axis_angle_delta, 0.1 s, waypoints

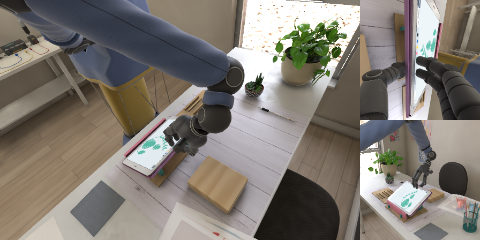R 675 -260 161, -61 -4 -79, -79 -5 61, 11, tips 0 -33 177, 15 0 174, -15 0 175. Base. Camera 1013 -506 698, -53 45 -72, 73 67 -12

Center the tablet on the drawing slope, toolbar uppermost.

position: 0.6 0.0 -2.4; rotation: -0.07 1.00 0.00 1.0; gripper: 0.0; thumb: 0.0 1.2 -0.3; index: 0.0 -0.1 0.1; middle: 0.0 0.0 0.1
base: 0.0 0.0 0.0
